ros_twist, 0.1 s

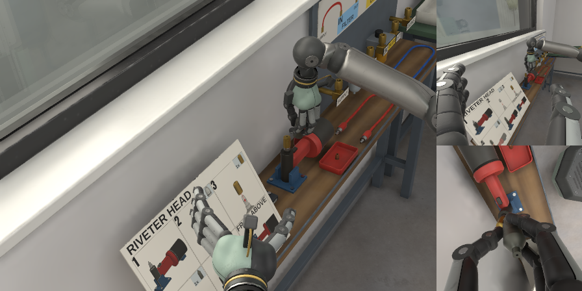R 568 -256 210, 12 -6 -99, -84 53 -13, 23, tips 0 -16 144, 23 4 146, 0 24 147, -23 2 144. L 465 334 484, 41 -91 -7, -90 -39 -21, 126, tips 0 76 145, 23 -74 147, 0 -74 147, -23 -74 147. Base. Camera 190 906 1127, 37 -69 -62, -91 -42 -8

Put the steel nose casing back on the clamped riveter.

right_twist: {linear: {x: 0.074, y: 0.000, z: -0.018}, angular: {x: 0.05, y: 0.16, z: 0.26}}
right_gripper: {position: 0.008}
right_thumb: {thumb_x: 0.000, thumb_y: 0.000, thumb_z: 0.000}
right_index: {index_x: 0.000, index_y: 0.000, index_z: 0.000}
right_middle: {middle_x: 0.000, middle_y: 0.000, middle_z: 0.000}
right_ring: {ring_x: 0.000, ring_y: 0.000, ring_z: 0.000}
left_twist: {linear: {x: 0.000, y: 0.000, z: 0.000}, angular: {x: 0.00, y: 0.00, z: 0.00}}
left_gripper: {position: 0.126}
left_thumb: {thumb_x: 0.000, thumb_y: 0.000, thumb_z: 0.000}
left_index: {index_x: 0.000, index_y: 0.000, index_z: 0.000}
left_middle: {middle_x: 0.000, middle_y: 0.000, middle_z: 0.000}
left_ring: {ring_x: 0.000, ring_y: 0.000, ring_z: 0.000}
cmd_vel: {linear: {x: 0.000, y: 0.000}, angular: {z: 0.00}}
